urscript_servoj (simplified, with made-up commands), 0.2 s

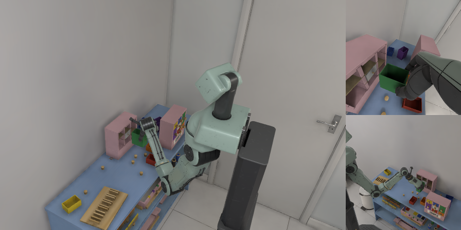R joints 38 20 106 -21 -89 58, 536 -422 165, 34 -2 -94, -10 -99 -1, 28, tips 20 24 148, 19 89 150, 8 54 76, -14 52 67. Torso joints 666. Base. Camera -113 918 1375, 27 -77 -57, -92 -38 8
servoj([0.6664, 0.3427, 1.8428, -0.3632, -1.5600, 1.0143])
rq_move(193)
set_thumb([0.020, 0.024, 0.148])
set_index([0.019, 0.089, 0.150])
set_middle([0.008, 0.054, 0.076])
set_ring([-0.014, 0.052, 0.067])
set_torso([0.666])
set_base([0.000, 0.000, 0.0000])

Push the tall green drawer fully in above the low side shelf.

servoj([0.7164, 0.4330, 1.7304, -0.3275, -1.5139, 0.9717])
rq_move(226)
set_thumb([0.021, 0.041, 0.145])
set_index([0.022, 0.072, 0.147])
set_ring([-0.014, 0.051, 0.067])
